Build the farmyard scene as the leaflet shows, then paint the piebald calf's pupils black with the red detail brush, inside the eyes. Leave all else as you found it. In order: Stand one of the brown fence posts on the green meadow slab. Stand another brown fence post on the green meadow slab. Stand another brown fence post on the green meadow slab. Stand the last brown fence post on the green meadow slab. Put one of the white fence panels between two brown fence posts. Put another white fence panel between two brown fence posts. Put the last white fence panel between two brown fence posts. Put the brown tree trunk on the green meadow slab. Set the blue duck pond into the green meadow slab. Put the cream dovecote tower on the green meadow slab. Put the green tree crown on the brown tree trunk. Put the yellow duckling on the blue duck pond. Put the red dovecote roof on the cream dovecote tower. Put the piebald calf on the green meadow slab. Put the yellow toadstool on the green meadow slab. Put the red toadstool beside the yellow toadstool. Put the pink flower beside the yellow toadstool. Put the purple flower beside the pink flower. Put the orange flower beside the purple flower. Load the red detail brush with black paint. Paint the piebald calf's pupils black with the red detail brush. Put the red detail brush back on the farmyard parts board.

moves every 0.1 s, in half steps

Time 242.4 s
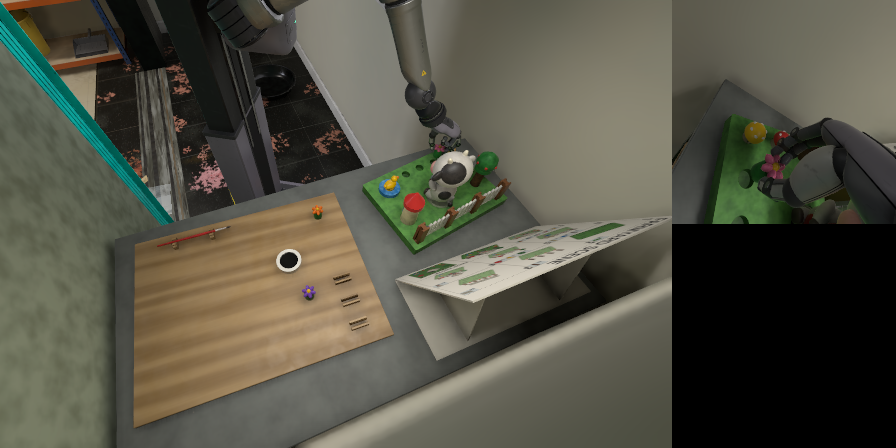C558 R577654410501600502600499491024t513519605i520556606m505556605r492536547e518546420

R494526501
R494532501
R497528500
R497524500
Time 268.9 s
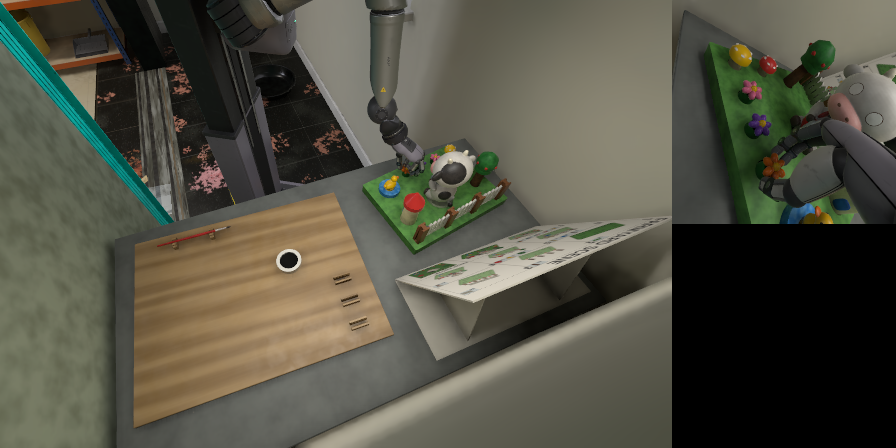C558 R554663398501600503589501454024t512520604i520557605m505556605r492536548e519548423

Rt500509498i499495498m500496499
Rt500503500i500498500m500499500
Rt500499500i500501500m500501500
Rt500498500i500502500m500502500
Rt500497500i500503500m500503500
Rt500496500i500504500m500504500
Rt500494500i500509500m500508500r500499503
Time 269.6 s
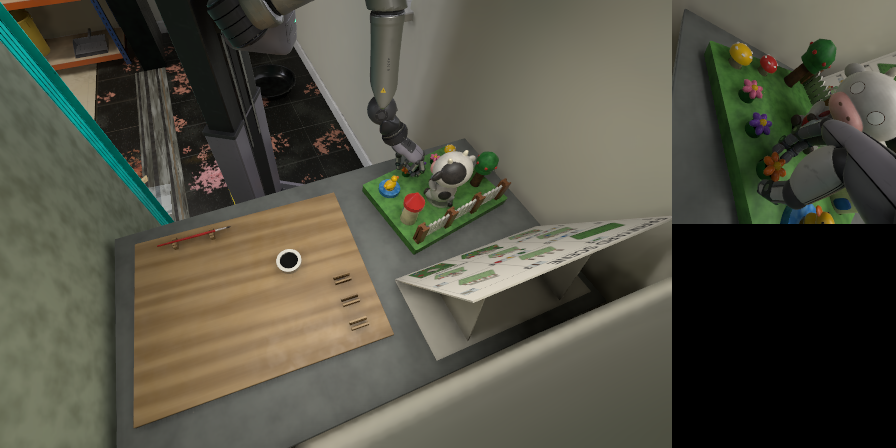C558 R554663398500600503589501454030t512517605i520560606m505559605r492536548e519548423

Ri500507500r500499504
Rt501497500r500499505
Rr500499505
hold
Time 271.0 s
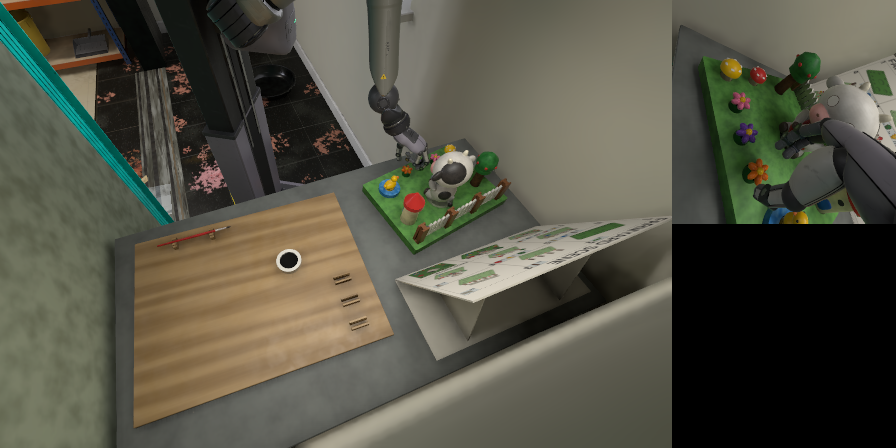C558 R554655398500600503589501454043t513511605i520567606m505567605r492534555e516541423

hold
hold
Rt500499500i499501500
Rt500495501i498507501m500492497
Rt500487501i496514501m499478484
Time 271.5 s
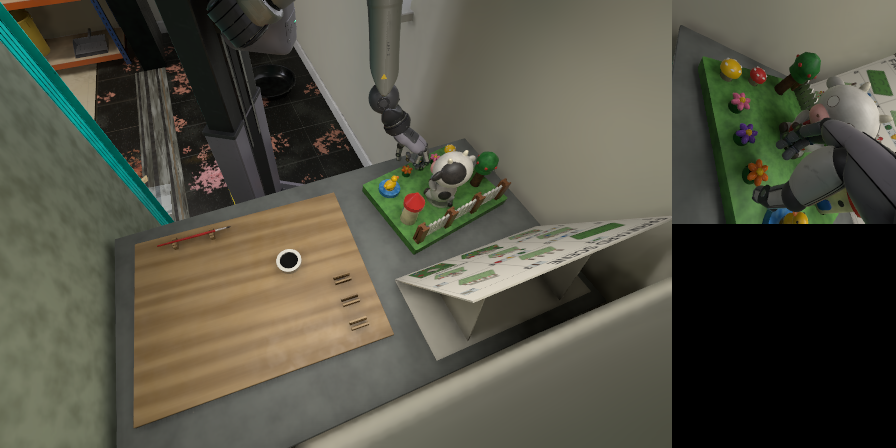C558 R554655398500600503589501454046t513508605i519572606m505561603r492534555e516541423

R499498502t500482499i495518498m500473468
Rt500484498i495513497m501481465
Rm501492476
Rm500499490
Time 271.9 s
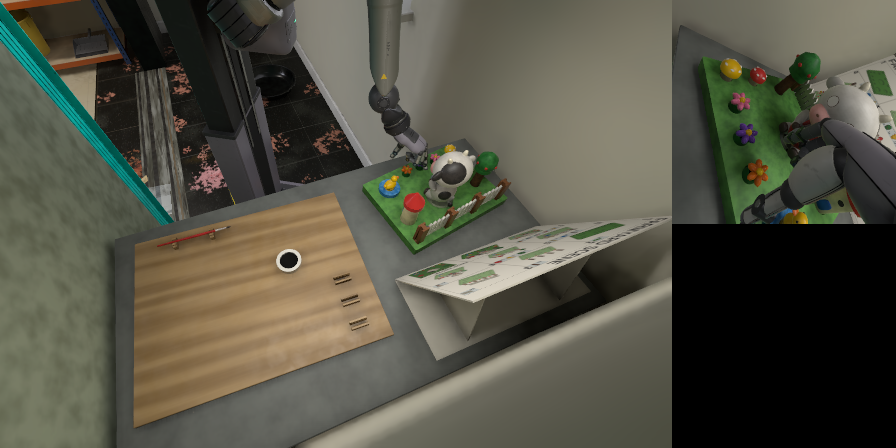C558 R554655398500600503589501454058t513491604i514586605m505537567r492534555e516541423

Ri499503499m500500496
Rm500500498
hold
hold
R499460502
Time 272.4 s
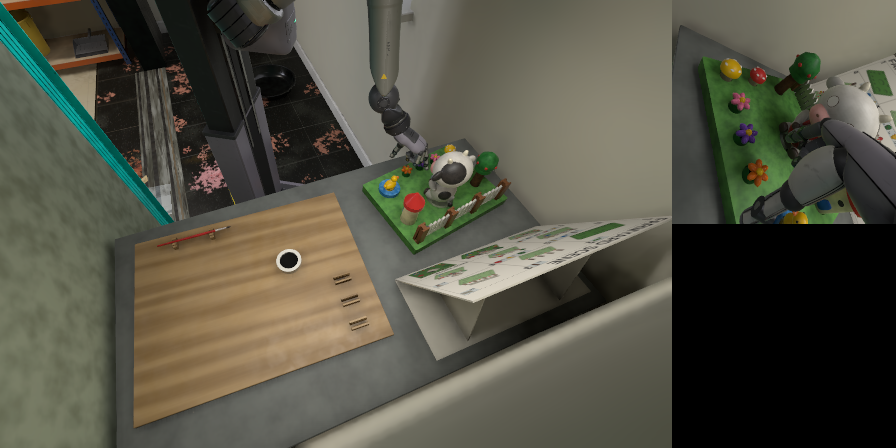C558 R554655398500600503589501454060t513490603i513589604m505537563r492534555e516541423

R499422502
R499392502
R498392503
R499422502
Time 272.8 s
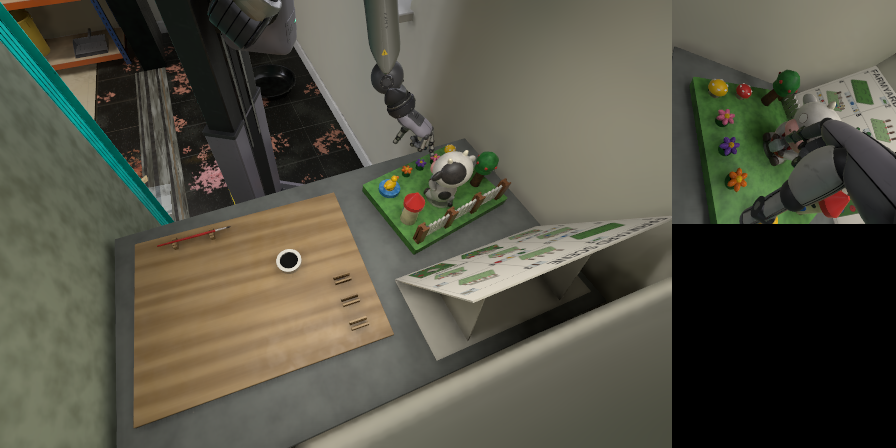C558 R554640398501600502589500454061t513490603i513589604m505537563r492534555e507529424

hold
hold
hold
hold
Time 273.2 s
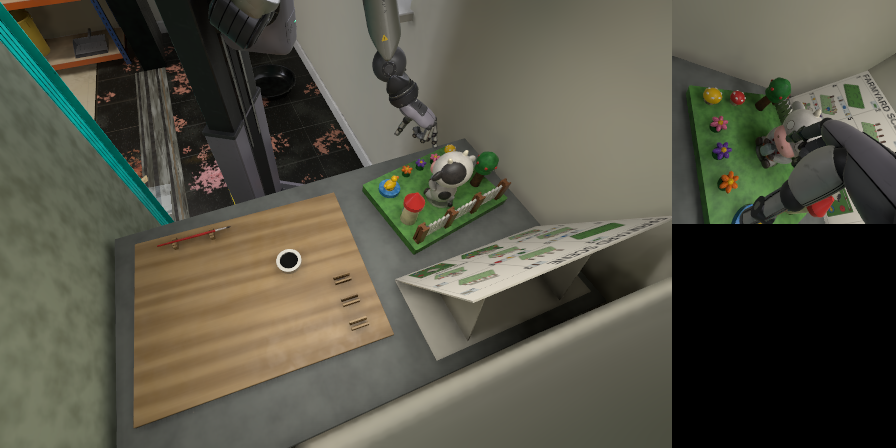C558 R554635398500600503589501454061t513490603i513589604m505537563r492534555e504525424

hold
B497498500
B489494500
B483490499
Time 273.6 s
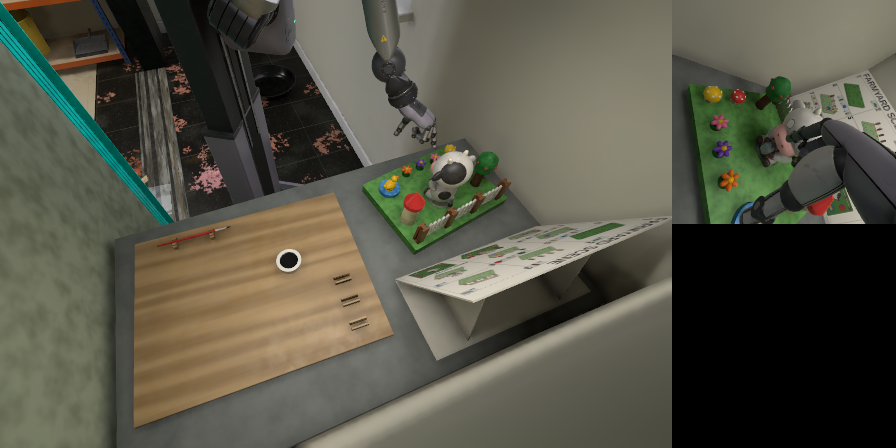C558 R553635397500600503589501454061t513490603i513589604m505537563r492534555e502525423

B485491499
hold
hold
hold
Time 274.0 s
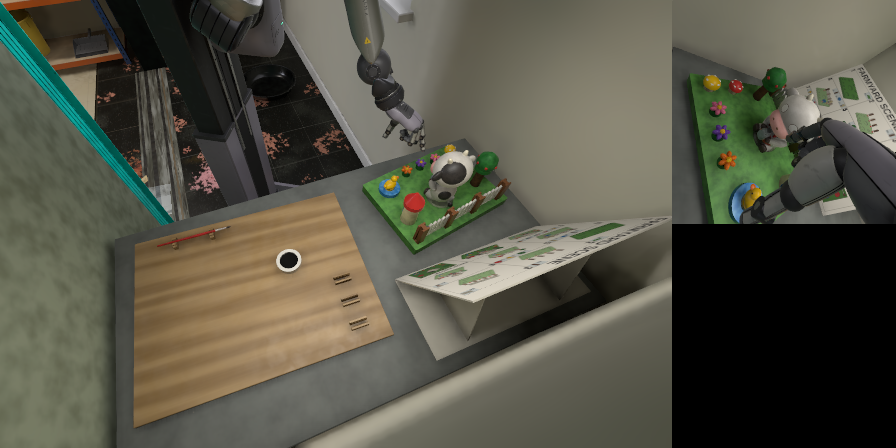C558 R546635395501600503589501454061t513490603i513589604m505537563r492534555e497525422

hold
hold
hold
hold
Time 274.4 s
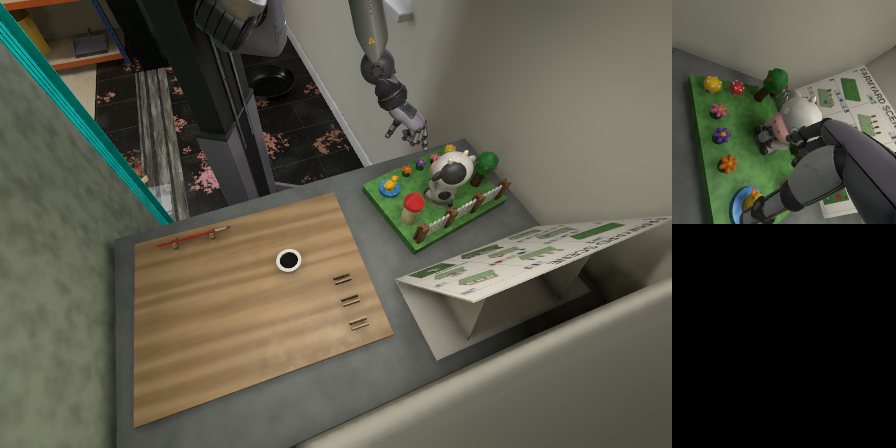C558 R547635395500600503589501454061t513490603i513589604m505537563r492534555e497525422

hold
R472500467500512500500t500505501i500498501
R438498432500522500500t500510499i500491499
R412498407500530500500t500514494i500489496
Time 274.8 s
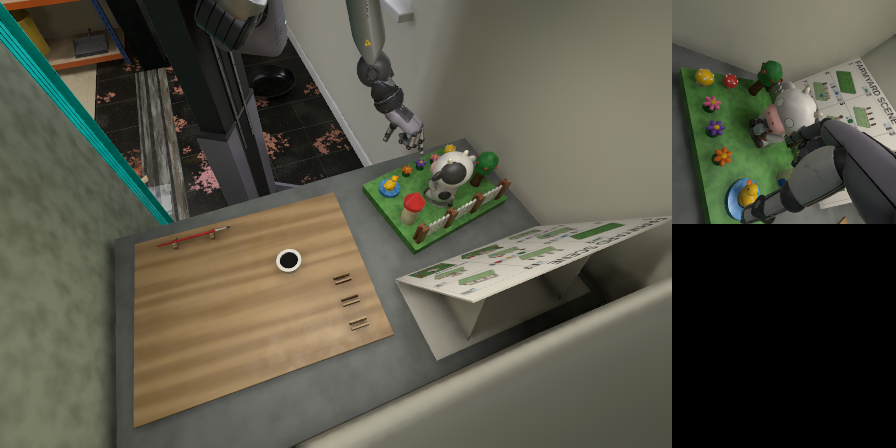C558 R543635390501600503586501449053t513495604i513584605m505537563r492534555e497524419

R402500405499532502500t500513488i500487488
R396500408499530502500t500510488i500489488
R393498413499530502500t501511492i501490492
R390498416499528502500t501511497i501490497
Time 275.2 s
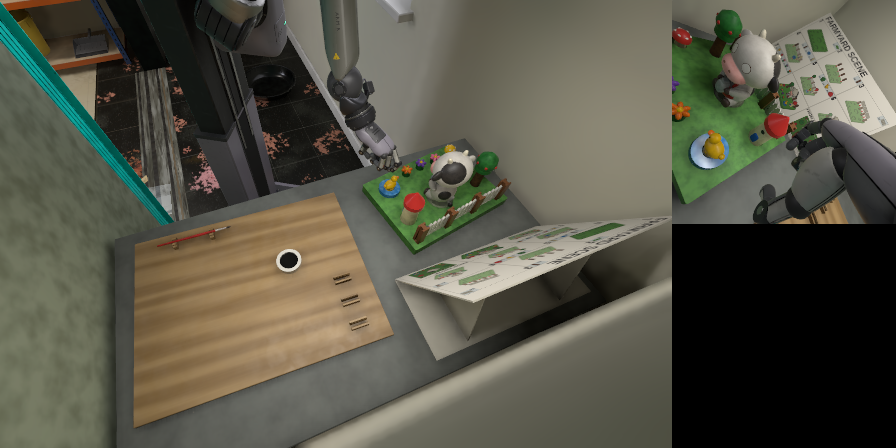C558 R526635374501600502575501434029t513511592i513568592m505537563r492534555e492522408

R390498416499528502500t500507499i501489500
R390500416497526500500i500495500
R389500418497526500500i500496500
R387500421499528502500
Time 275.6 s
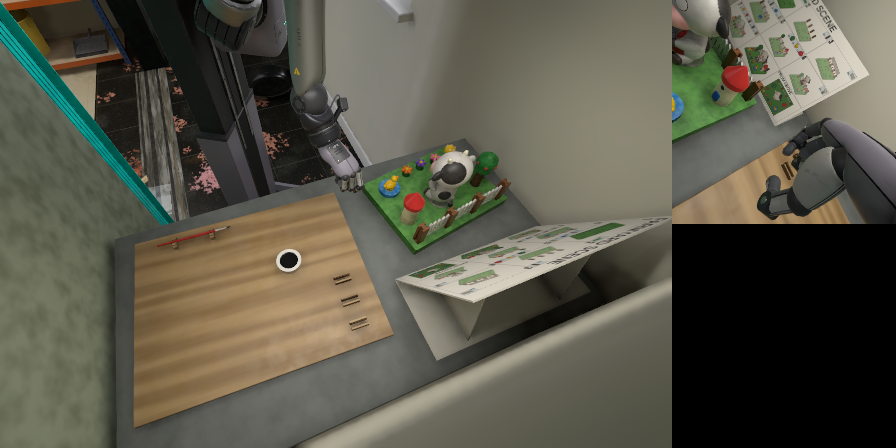C558 R506635359501600502563501423017t513518591i514559592m505537563r492534555e484520396

R385498427499528502500t500501500
R380498436499526502500t501504500
R375498444499522502500t501502499i501497499m500500499
R369502458499520502500t501503500i500499500m501500500e445504454
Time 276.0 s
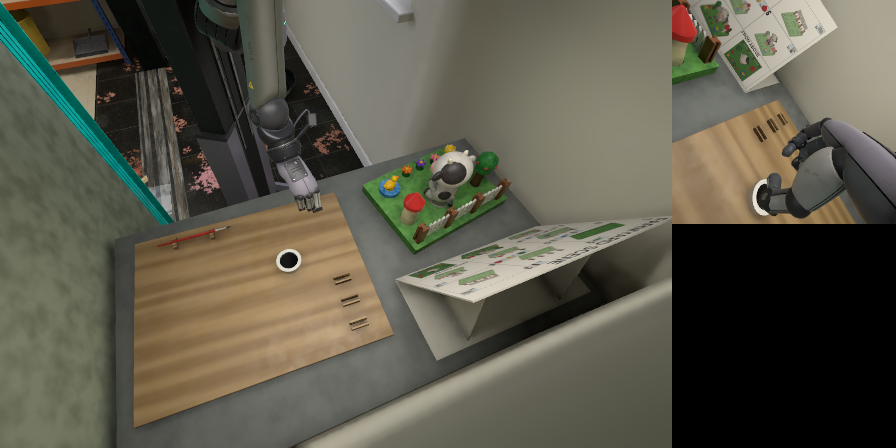C558 R485635346501600501550501414013t514521591i514557592m505537562r492534555e473520385

R365508470499518502500t500501499i500498499m501500500e471516461
R366516483499516502500t500501500i499501500m500500501e501532458
R369524492499514502500i500501500e503548445
R370536501499512502500e485558429
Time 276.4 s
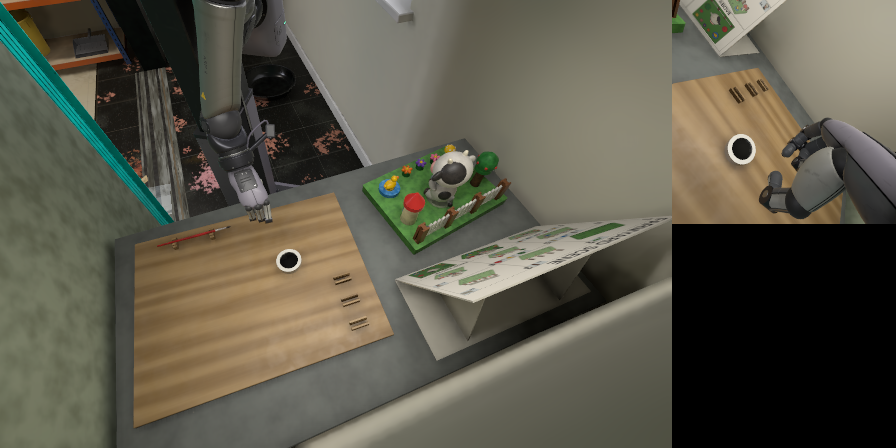C558 R465637342501600501543501410012t514522590i514556591m506537563r492534555e469524377

R372548507499510502500
R373556513500510500500
R374558519500510500500
R376558520499508502500
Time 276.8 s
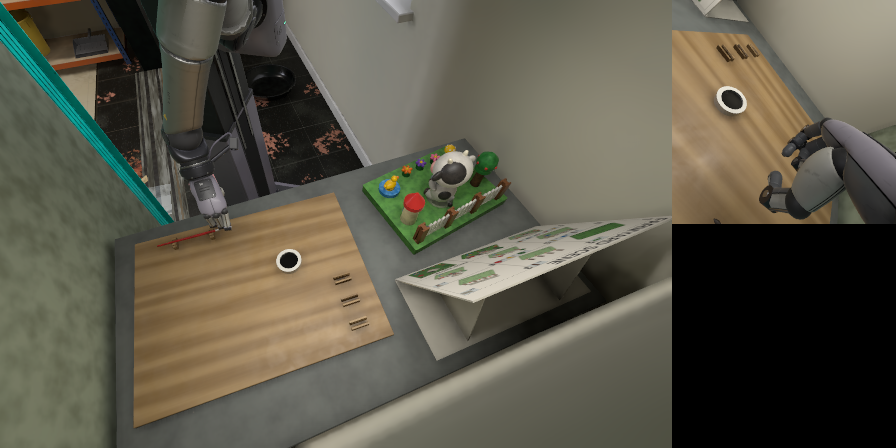C558 R439647344501600501536500407012t514522590i514557591m505537563r492534555e461537363

R378560519499508502500
R390568518499508502500
R406574515
R439554512499504502500
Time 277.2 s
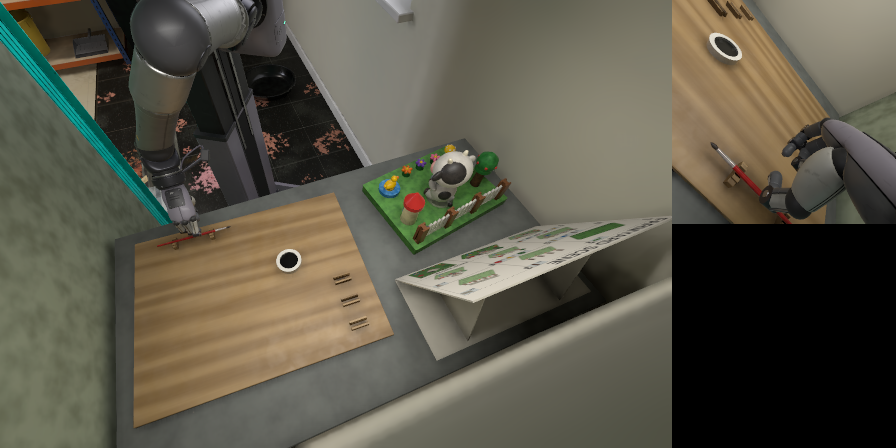C558 R422657346501600500532500405012t514522590i514557591m505537563r492534555e448554353

hold
hold
R502500501
hold
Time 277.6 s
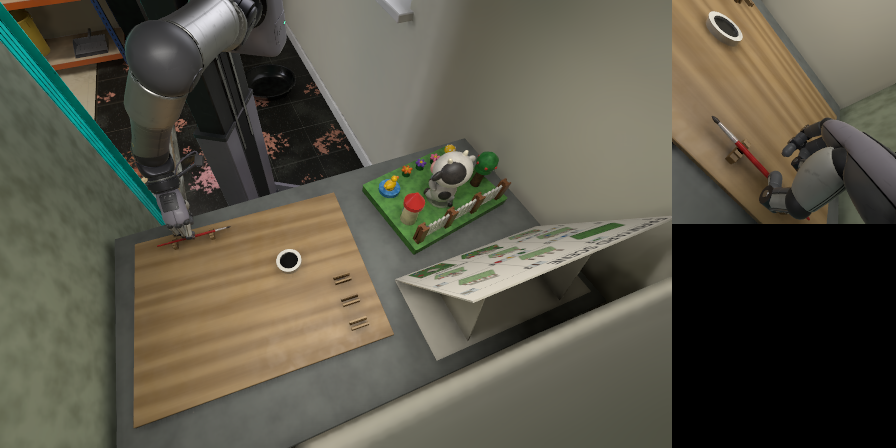C558 R416662347500600500531500405012t514522590i514557591m505537563r492534555e445559352

hold
R507522500
R510542500
R509546502
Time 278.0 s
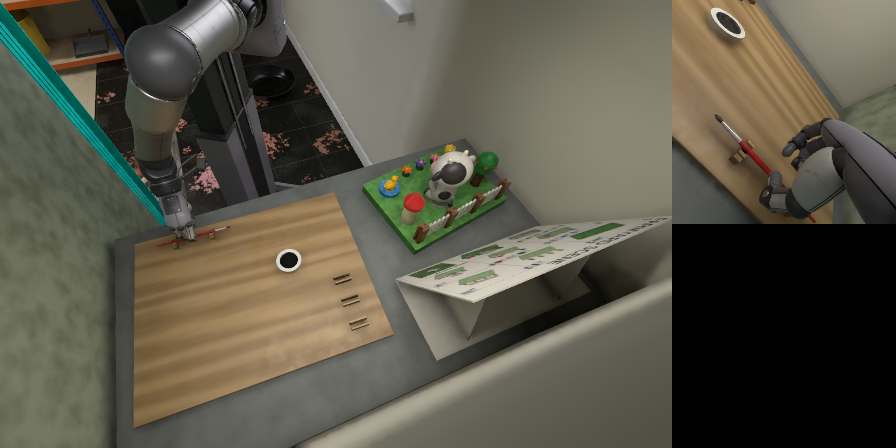C558 R416664347500600500531500405012t514522590i514557591m505537563r492534555e444561352

R504536501
hold
hold
hold
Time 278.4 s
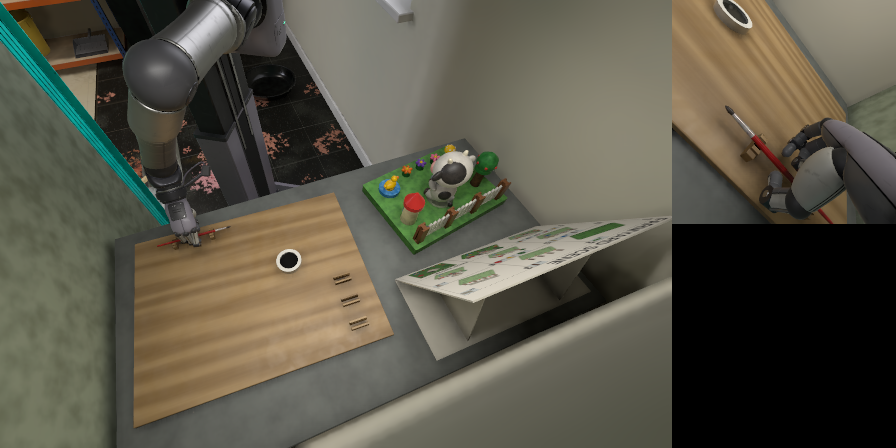C558 R417670347500600500531500405012t514522590i514557591m505537563r492534555e442564351

Rt500504500i500496500
Rt500505500i500495500
hold
Ri501495500
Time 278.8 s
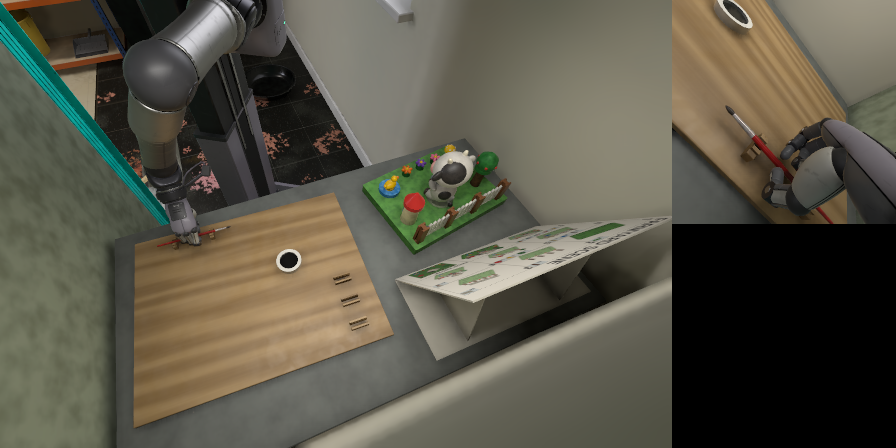C558 R417670347500600500531500405005t514527590i515552591m505537563r492534555e442564351

Ri500495500
Rt500501500i500495500
R502500501t500502500i500495500
Rt501503500i501495500
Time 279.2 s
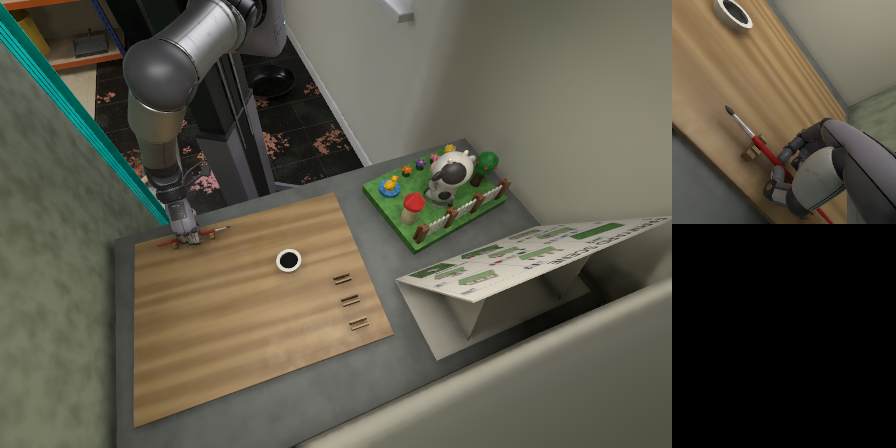C558 R417670347500600500531500405001t514528590i515547592m505537563r492534555e442564351

Rt501504500i501495500
R502498501t500500499i500499500
Rt500502499i500498498m500500498r500500499
Rt500503498i500496497m500500497r500500497
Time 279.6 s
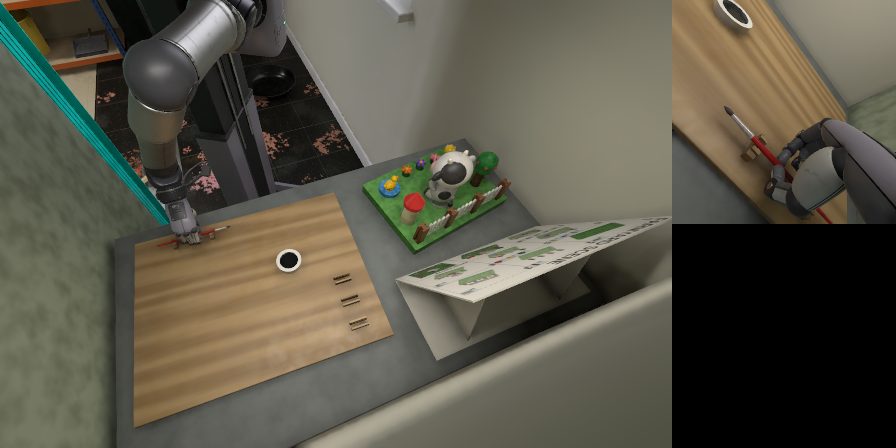C558 R417670347500600500531500405000t514529590i516544592m505537562r492534555e442564351

R502498501t501505498i501495497
R502492501i501496498m500500497r500500498
R502482501r500500498
R502464501m500500497r500500498
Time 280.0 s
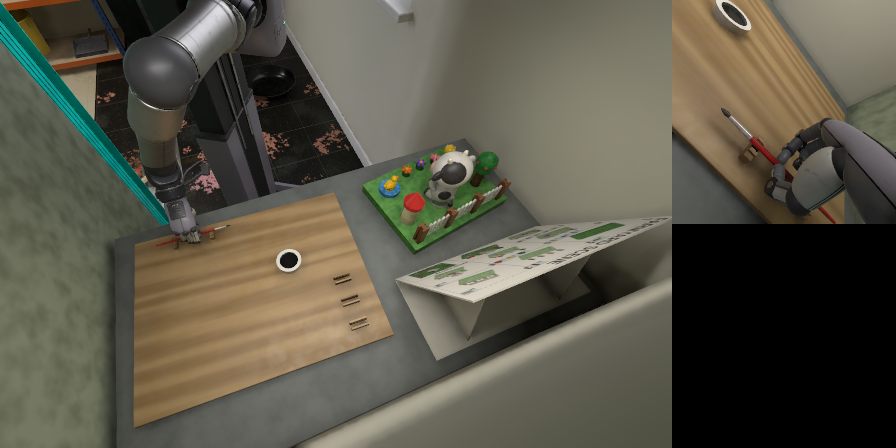C558 R417669347500600500531500405000t515530590i516544592m505537559r492534552e442563351

R502452501r500500498
R502460501
Rm500500498r500501498
hold
